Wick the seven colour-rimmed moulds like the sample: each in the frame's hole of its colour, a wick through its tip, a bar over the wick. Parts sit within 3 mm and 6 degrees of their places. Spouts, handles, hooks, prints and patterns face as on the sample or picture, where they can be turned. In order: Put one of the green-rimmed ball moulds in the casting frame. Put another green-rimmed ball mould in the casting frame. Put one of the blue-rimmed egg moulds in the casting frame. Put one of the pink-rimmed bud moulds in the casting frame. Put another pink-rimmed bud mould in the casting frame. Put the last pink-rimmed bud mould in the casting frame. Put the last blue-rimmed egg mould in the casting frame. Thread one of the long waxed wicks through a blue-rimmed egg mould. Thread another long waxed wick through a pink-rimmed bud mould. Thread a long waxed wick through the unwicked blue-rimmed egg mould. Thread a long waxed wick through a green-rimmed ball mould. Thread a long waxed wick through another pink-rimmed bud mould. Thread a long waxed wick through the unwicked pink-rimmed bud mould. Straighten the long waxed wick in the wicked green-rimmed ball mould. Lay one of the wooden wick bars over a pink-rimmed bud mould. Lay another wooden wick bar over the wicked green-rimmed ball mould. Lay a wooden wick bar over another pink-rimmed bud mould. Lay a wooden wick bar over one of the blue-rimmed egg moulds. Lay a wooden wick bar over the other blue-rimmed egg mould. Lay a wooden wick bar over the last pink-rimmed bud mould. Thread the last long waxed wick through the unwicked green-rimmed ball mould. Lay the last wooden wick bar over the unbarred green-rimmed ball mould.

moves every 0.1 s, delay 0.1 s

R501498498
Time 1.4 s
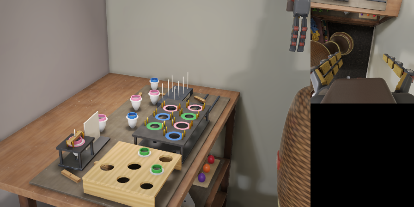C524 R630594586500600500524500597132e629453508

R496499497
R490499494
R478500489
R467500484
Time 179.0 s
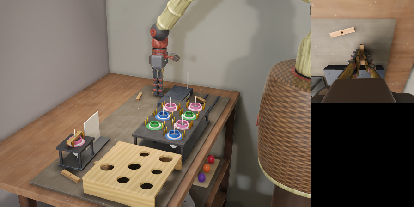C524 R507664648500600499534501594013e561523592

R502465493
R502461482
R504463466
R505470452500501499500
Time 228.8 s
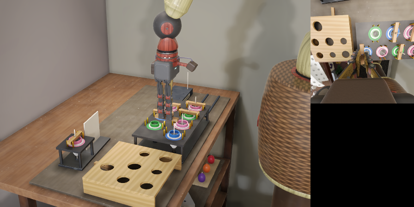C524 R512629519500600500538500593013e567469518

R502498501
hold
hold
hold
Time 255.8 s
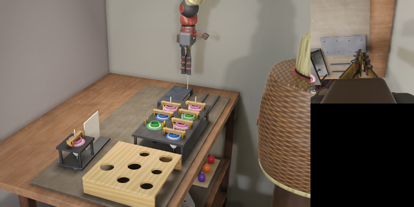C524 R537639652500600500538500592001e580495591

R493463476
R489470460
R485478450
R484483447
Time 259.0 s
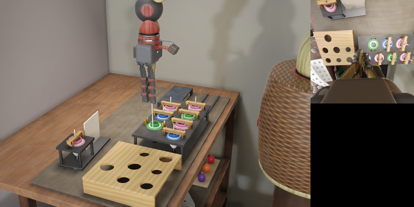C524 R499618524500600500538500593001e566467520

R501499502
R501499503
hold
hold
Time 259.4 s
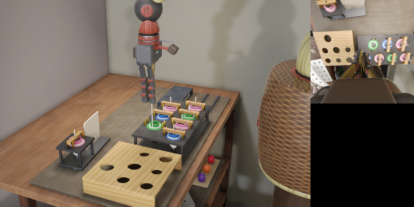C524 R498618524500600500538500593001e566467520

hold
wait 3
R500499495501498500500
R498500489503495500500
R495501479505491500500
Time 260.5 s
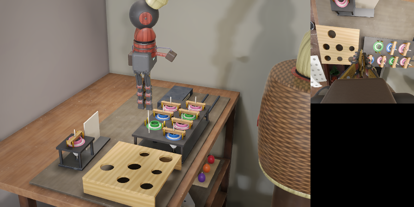C524 R495620512500600509522491597001e563469511

R491504457509483501500
R492504458509482501500
R492504458508482500500
R493505458508482500500
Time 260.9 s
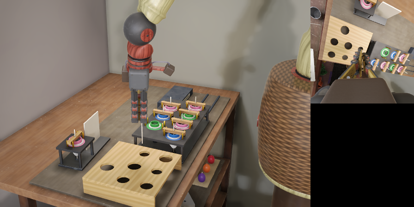C524 R491622494496597522498478598001e561474497

R493506459509482500500
R494506459509482500500
R494506459509483500500
R495506460508483501500
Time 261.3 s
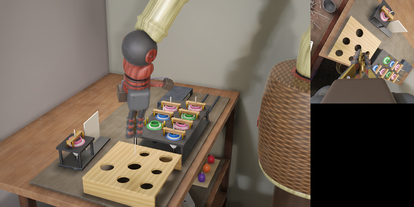C524 R488625477489594532473466590001e559480484

R496507460508482501500
R496507461509482500500
R496509464509483500500
R494515479506488500500
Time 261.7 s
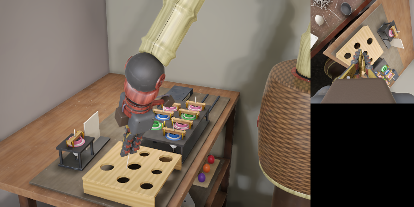C524 R486628460480589540453455576001e559487471

R494521495503493501500
R495520506
R497514508
R500506506
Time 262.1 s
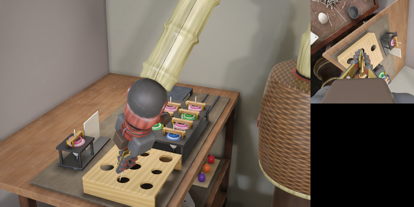C524 R483636455475586544444450567001e556495465

R502501503500499500500
R502498500
hold
hold
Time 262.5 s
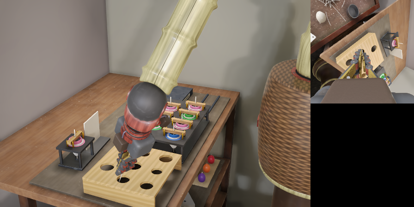C524 R483638456475587543444450566001e556496465

hold
hold
hold
hold
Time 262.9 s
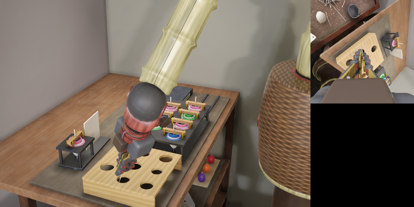C524 R483639456475587543444451566001e556496465

hold
hold
hold
R502498501
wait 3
R501502503
R501507506
R500511508
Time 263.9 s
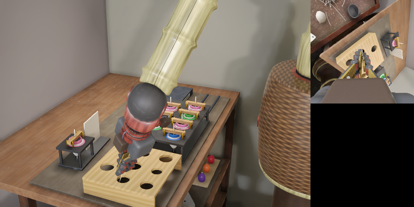C524 R483639457475587543444451566001e555497465

R500511507
R500510505
R500507504
R500503502
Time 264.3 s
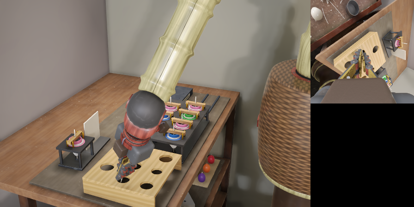C524 R482645459475587543444451566001e553500466

hold
R502498502498500502500
R503498504497499504500
R504497507495498507500
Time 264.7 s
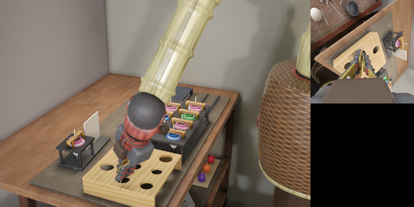C524 R482645460473587542444451567001e553501466

R505497508495497509500
R505498508496497510500
R505500506498497511500
R504501503500498509500
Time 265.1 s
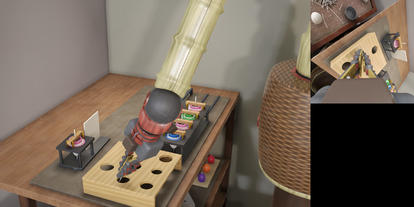C524 R483645463461585535448448568001e558497470

R504501500500499506500
R502499499500499503500
R502498500
R504492499
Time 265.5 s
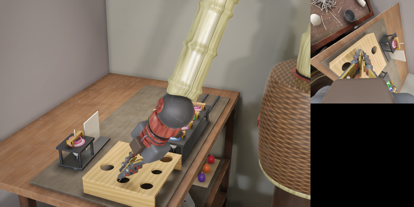C524 R484646463454582534450445567001e561499470

R508486496
R513477491
R516471489
R515466489499499498500
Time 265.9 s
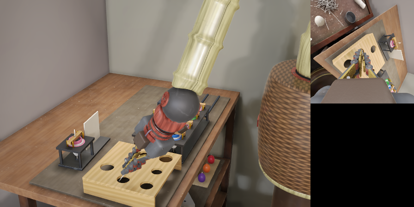C524 R487640460454582534450445567001e564495470

R512468495496498496500
R501476506492496492500
R491486518489493489500
R485492524487491487500
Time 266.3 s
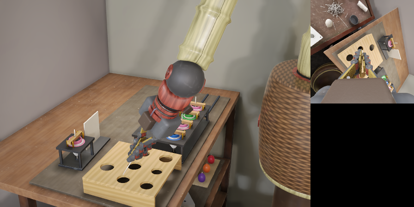C524 R490629459459587526444453568001e569483474

R484494524487491488500
R486494520488493489500
R488494517490494491500
R490495515491494492500
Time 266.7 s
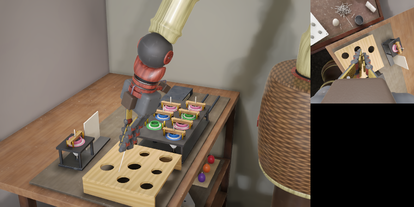C524 R483627468472596506430475567001e560475486

R489496515491493492500
R488497516490493491500
R486498517489493491500
R484498519487492490500
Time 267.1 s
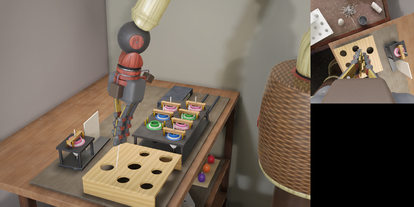C524 R478627475484598493423492563001e552474495

R482499520486491489500
R480499520486490489500
R480501519486491489500
R480502519486491488500
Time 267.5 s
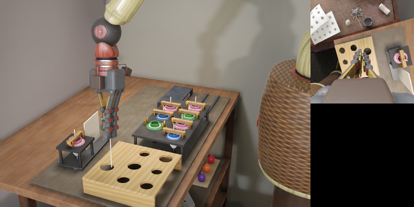C524 R469627483502596474416516552001e542482507

R481504519487491488500
R480505519487491489500
R482505517488492490500
R485505515489493491500
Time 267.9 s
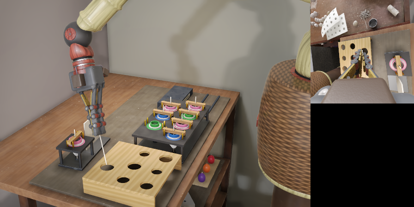C524 R460629490522588458415539537001e530499517

R489504512491495492500
R493503508494496495500
R497501505497498497500
R500499502499499499500
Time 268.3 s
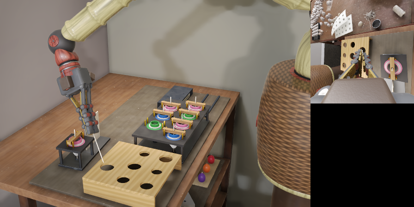C524 R455632495534580451418551525001e523518523

hold
hold
hold
hold
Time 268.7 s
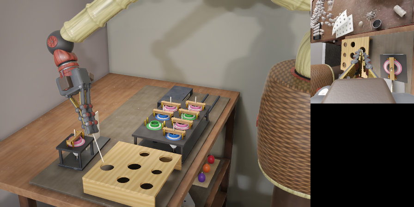C524 R455632495535580451418551525001e522521524

hold
R502498500
hold
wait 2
R507500497
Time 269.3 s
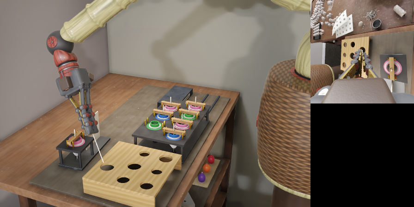C524 R455632495535580451418551525001e522521524

R511504494500501500500
R514511490
R514517488
R513520487
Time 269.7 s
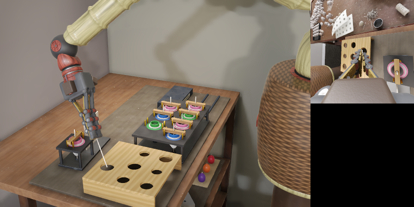C524 R459635492535580450418552526001e522519522

R511520488500500500500
R510517490
R508513493
R506508496
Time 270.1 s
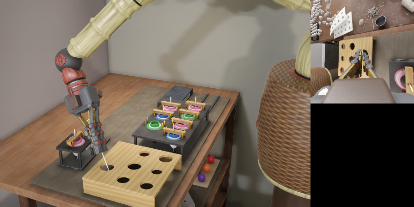C524 R462644487535579450418552526001e522522520

R505506497
R503503498
hold
R502497500502500502500
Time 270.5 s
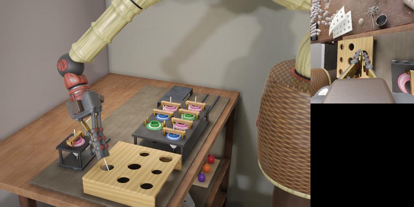C524 R463646486535580450418552526001e522523519

R504496500503500504500
R505493498506500506500
R505492497508501508500
R505491495511501511500
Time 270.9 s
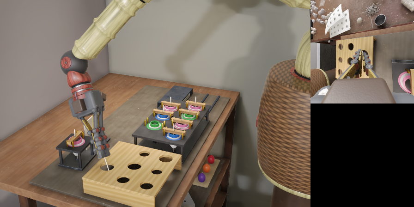C524 R464645485530584455416545529001e523518517

R507492495513500513500
R507492494514500513500
R506493494514500512500
R505495494515500511500
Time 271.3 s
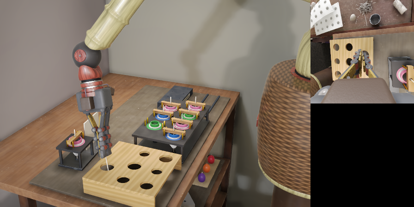C524 R466643483513595470410524535001e530502510

R503496495515500511500
R500497498514500512500
R499497501513500513500
R502499503511500515500
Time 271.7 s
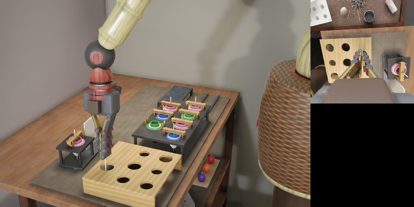C524 R466642481497599489407501538001e536493501

R506500504509500517500
R508500503507500515500
R507500501506500512500
R505500500506501511500
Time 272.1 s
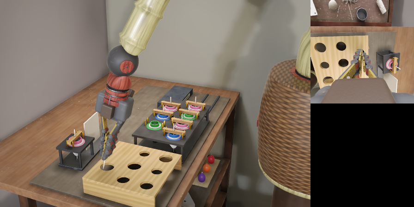C524 R468642482476597500410478536001e542488496

R505501499506501511500
R506501498506500511500
R506501499505500509500
R505500500504500507500
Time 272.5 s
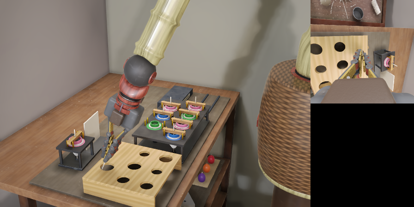C524 R470644480463592507414462534001e551491493

hold
R501499501501500502500
R503494500
R507487499
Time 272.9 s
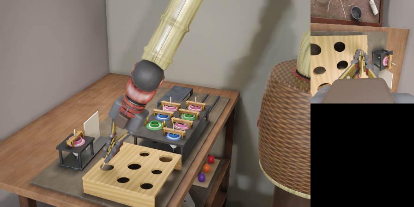C524 R470644480458590510416457533001e557495493

R512475497
R515467496500500499500
R511465497499501496500
R501469500497501491500
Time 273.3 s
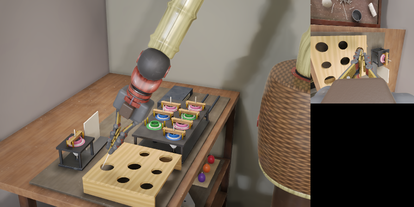C524 R475634479458590510416457533001e562488493

R489480504495501488500
R482491507495500486500e466494508
R479496508494500485500
R476494508493500484500
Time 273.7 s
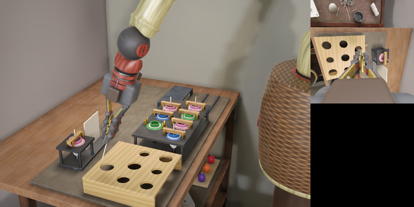C524 R469628481474596505410474536001e553477494

R474493509492500483500
R471496510492500482500
R470499510492500482500
R474513509493500485500
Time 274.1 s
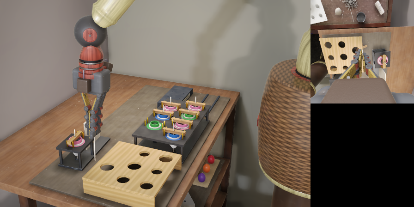C524 R458626484499600496407500538001e540486500

R479524508494500487500
R487525506494500487500
R491515505493501485500
R494507504493501485500
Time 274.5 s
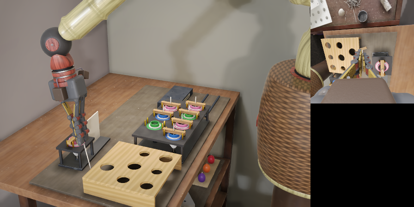C524 R449635487520597487410523537001e527508505

R497504504494500487500
R499502503496500490500
R500501502498500493500
hold
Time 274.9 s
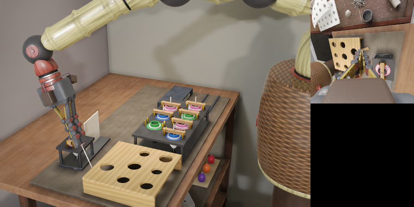C524 R446637488536591480416541535001e520529509

hold
hold
hold
hold
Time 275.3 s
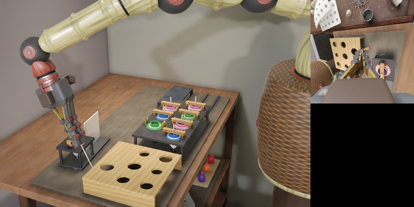C524 R446637488538590480417543535001e519534509

hold
R504503501
R506508502
R508511503499500500500
